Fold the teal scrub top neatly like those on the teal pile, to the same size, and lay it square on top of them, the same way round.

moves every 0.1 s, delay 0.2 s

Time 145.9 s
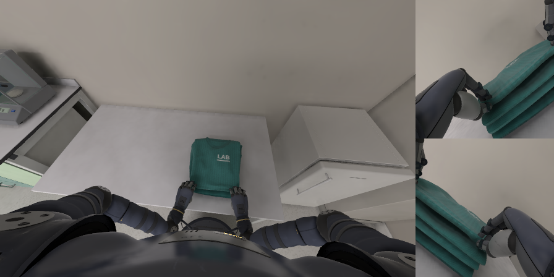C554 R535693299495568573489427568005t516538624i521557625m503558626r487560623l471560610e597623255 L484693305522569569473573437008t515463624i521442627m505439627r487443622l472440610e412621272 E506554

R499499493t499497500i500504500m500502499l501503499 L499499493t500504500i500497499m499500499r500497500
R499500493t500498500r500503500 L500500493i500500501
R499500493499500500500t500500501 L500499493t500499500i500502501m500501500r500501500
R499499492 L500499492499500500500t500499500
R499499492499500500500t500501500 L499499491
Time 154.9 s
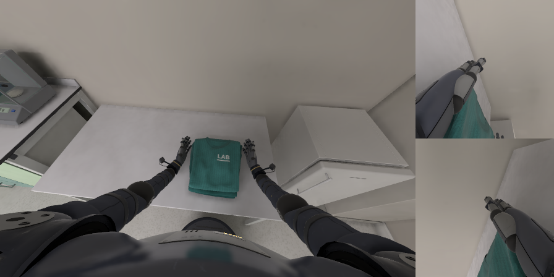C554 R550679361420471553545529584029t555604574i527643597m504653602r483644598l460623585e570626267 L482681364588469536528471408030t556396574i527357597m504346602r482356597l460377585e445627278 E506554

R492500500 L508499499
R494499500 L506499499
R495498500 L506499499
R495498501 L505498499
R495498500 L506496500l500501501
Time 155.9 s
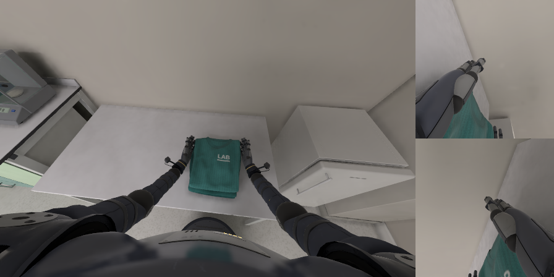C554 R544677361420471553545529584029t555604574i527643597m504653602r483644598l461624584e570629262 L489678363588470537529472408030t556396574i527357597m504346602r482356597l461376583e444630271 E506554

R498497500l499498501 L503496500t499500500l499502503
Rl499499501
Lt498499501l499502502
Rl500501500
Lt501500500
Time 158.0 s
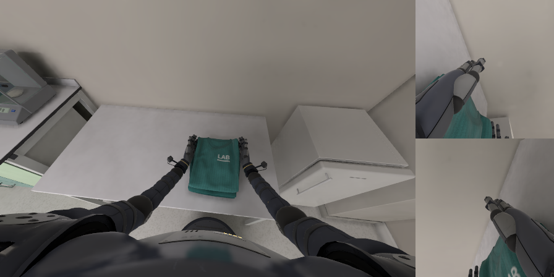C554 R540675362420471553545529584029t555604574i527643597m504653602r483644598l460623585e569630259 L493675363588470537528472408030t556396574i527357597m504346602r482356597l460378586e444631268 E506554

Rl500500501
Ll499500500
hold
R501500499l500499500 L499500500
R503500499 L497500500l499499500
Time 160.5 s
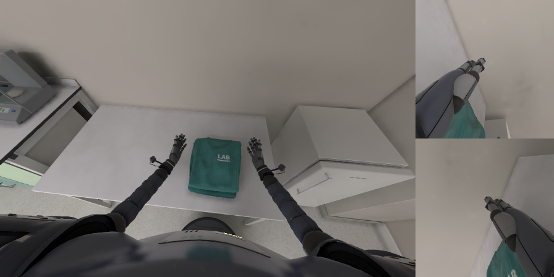C554 R556666353420471553545529584029t555604574i527643597m504653602r483644598l461621588e585631242 L475666358588470537528472408030t556396574i527357597m504346602r482356597l460377585e425632254 E506554

L500500500
L499502497502502502500
L498505495504504506500
L497508494506505509500
L497509493507506510500
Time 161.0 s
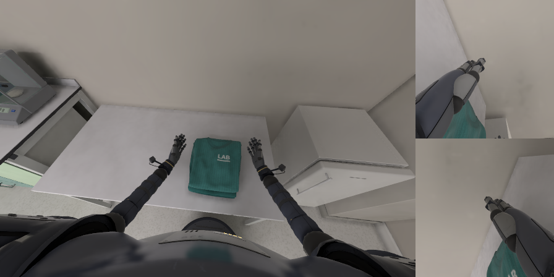C554 R556666353420471553545529584029t555604574i527643597m504653602r483644598l461621588e585631242 L475667357590472533527475407030t556396574i527357597m504346602r482356597l460377585e424631255 E506554

L497509493507506511500
L496509494508506511500
L495510494508507511500
L495511494508507512500
Rl500499501 L494512494508507513500
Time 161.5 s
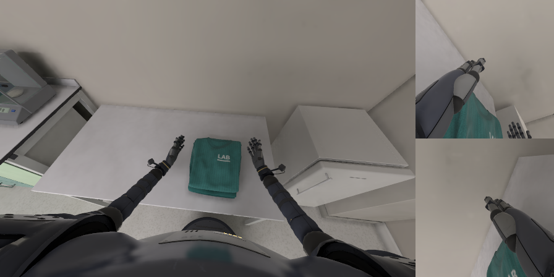C554 R556666353420471553545529584029t555604574i527643597m504653602r483644598l461621588e585631242 L473673352597487519519493402030t556396574i527357597m504346602r482356597l460377585e422630260 E506554

Rl499502497 L494511495509507513500
L493511496509508513500
L492511496509508513500
L492512497509508514500
L491512497509508514500
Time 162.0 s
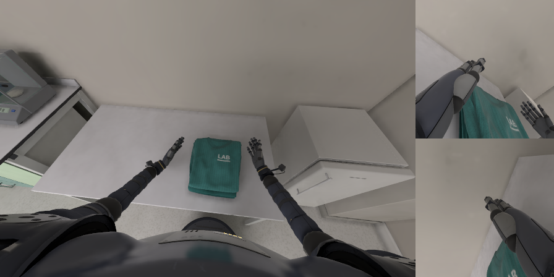C554 R556666353420471553545529584029t555604574i527643597m504653602r483644598l460620588e585631242 L469680349599510505504513401030t556396574i527357597m504346602r482356597l460377585e420627267 E506554

L490511498510509514500
L490510499510509514500
Rl500502497 L490510500510508514500
L490510500510508515500
L490509500510509515500
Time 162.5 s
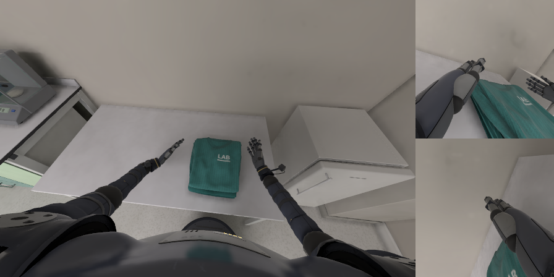C554 R556666353420471553545529584029t555604574i527643597m504653602r483644598l460621588e585631242 L464687348593536494483529406030t556396574i527357597m504346602r482356597l460377585e419623275 E506554

L489509501510509515500
L489509501510508515500
L489508502509508514500
L490508503509509514500
L490508503510508514500
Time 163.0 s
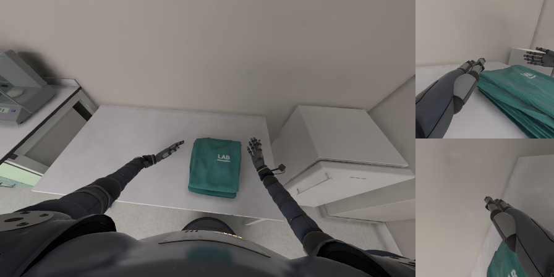C554 R556666353420471553545529584029t555604574i527643597m504653602r483644598l461620588e585631242 L458693348578562490459538417030t556396574i527357597m504346602r482356597l460377585e418620280 E506554

L491507503510508514500
L491507503509508514500
L492506504509508513500
L492505504509507513500
L494505504509507513500
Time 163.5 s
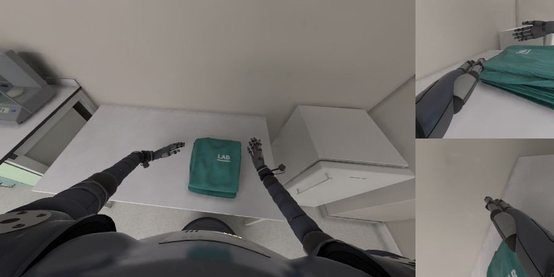C554 R556666353420471553545529584029t555604574i527643597m504653602r483644598l461620588e585631242 L452698350557582492437538432030t556396574i527357597m504346602r482356597l460377585e415617283 E506554

L494505504509507512500
L494503505508507512500
L494502505508507512500
L495503504508506511500
L496503504507506510500
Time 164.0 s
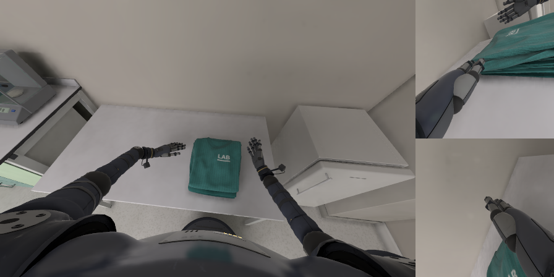C554 R556666353420471553545529584029t555604574i527643597m504653602r483644598l461621588e585631242 L447701353536593500420530448030t556396574i527357597m504346602r482356597l460377585e410614282 E506554

L497503504507506510500
L497502505507505509500
L498503502504504507500
L501505500
L502505499
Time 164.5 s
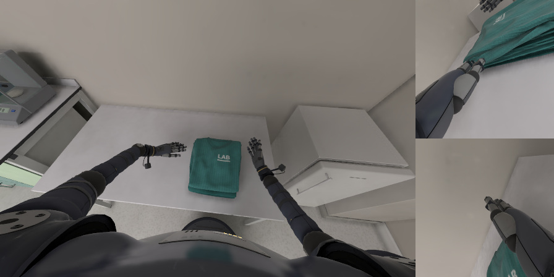C554 R556666353420471553545529584029t555604574i527643597m504653602r483644598l461621588e585631242 L445703355519598508411521459030t556396574i527357597m504346602r482356597l460377585e408613282 E506554

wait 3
Rl500499501
Rl499502497
L499500500
hold
hold
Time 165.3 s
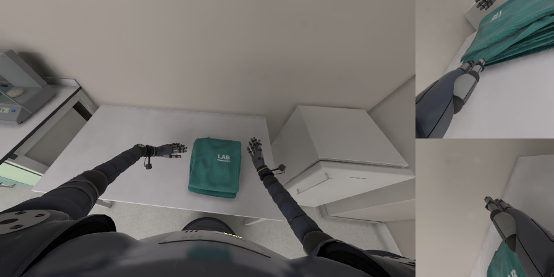C554 R556666353420471553545529584029t555604574i527643597m504653602r483644598l461620589e585631242 L445704355519598508411521459030t556396574i527357597m504346602r482356597l460377585e409613283 E506554

L500500501501500500500
L502503505503501501500
Rl500502497 L505506509504502502500
L507507512505503502500
L506507513506503502500
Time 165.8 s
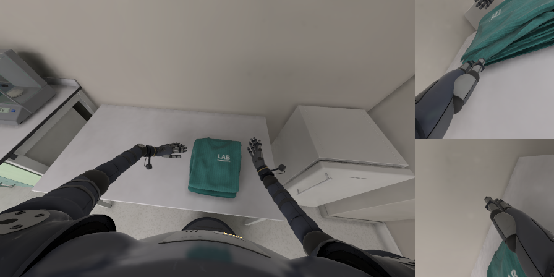C554 R556666353420471553545529584029t555604574i527643597m504653602r483644598l460621588e586631242 L446705357518598511410521461030t556396574i527357597m504346602r482356597l460377585e412614285 E506554

L505506511506503503500
L505504510506503503500
L505503508506503503500
L507502507505503502500
L507501504
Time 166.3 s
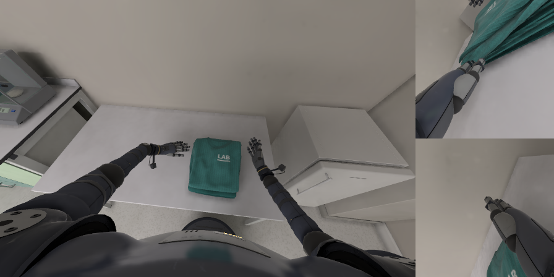C554 R556666353420471553545529584029t555604574i527643597m504653602r483644598l461620588e585631242 L449708363514597521407521469030t556396574i527357597m504346602r482356597l460377585e421615290 E506554

L508500502501500500500
L507500501
L508500500
L508500500
L507500500
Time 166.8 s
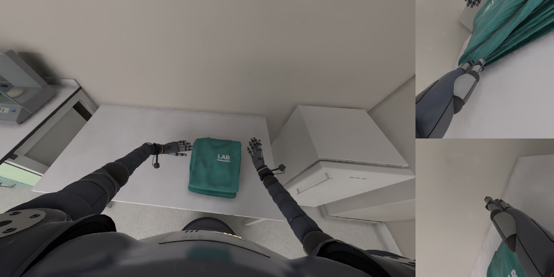C554 R556666353420471553545529584029t555604574i527643597m504653602r483644598l461620588e585631242 L453708365514596524407521471030t556396574i527357597m504346602r482356597l460377585e424615291 E506554

L506500500
L505499500
L504498500
L502497500
L503496500
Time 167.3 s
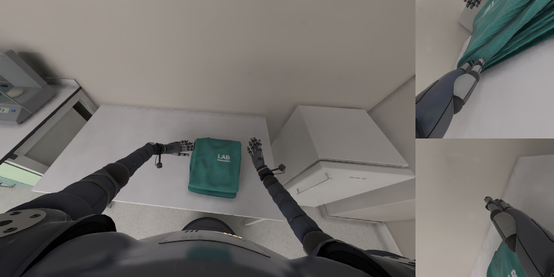C554 R556666353420471553545529584029t555604574i527643597m504653602r483644598l461621588e585631242 L456708365514596524407520471030t556396574i527357597m504346602r482356597l460377585e423616290 E506554

L504497500
L505497499
L505498499
L505498499
L506498499
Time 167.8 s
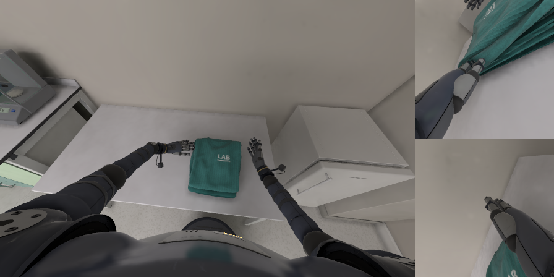C554 R556666353420471553545529584029t555604574i527643597m504653602r483644598l461621588e585631242 L458707365514596524407520471030t556396574i527357597m504346602r482356597l460377585e421616289 E506554

L506499500
L507499499
L507499499
L506500499i501499499
L507500499
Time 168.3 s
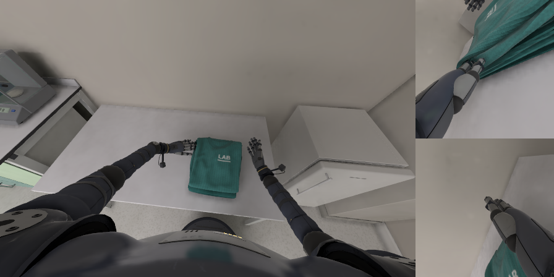C554 R556666353420471553545529584029t555604574i527643597m504653602r483644598l461621588e585631242 L461706364514596524407521470030t556396574i526357597m504346602r482356597l460377585e420616288 E506554

L507501499
Rl500499501 L507501499
Rl499502497 L506500499i501500501
L506500499
L506501500m501501501
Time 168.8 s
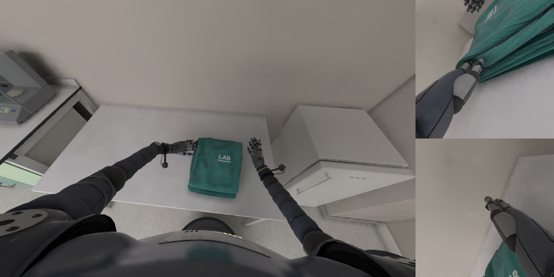C554 R556666353420471553545529584029t555604574i527643597m504653602r483644598l461620589e585631242 L465706364514596524407521471031t556396574i526355595m504346602r482356597l460377585e421616288 E506554

L507501500i501502502
L507500500
Rl500502497 L508500499
L507501499
L504501500
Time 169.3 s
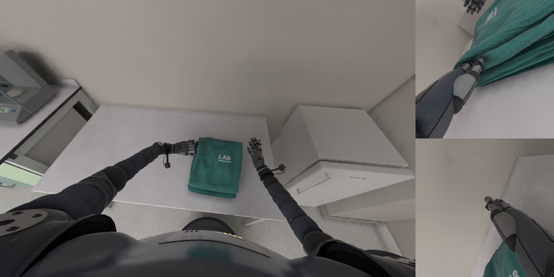C554 R556666353420471553545529584029t555604574i527643597m504653602r483644598l460621588e585631242 L468706364514596524407521471030t556396574i527356597m505347602r482356597l460377585e422617288 E506554

L502501500
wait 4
Lm500500499
hold
hold
Li502501501
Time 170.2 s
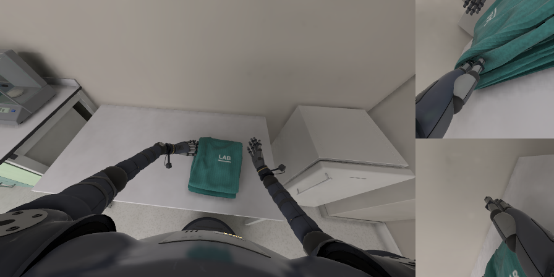C554 R556666353420471553545529584029t555604574i527643597m504653602r483644598l461620588e585631242 L470706364514596524407521471030t556396574i527356597m505347602r482356597l460377585e422617288 E506554

Li502502501m500500501
hold
hold
hold
Li501502502
R500501499501499498500 Li501502503
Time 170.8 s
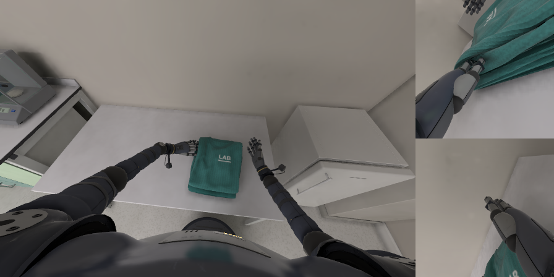C554 R556666353420471553545529584029t555604574i527643597m504653602r483644598l461621588e585631242 L470706364514596524407521470030t556396574i527357596m505346602r482356597l460377585e422617288 E506554

R500503497503497494500
R500505495504496491500
R500507495504495490500
R500507495504495490500
R501507495505495489500
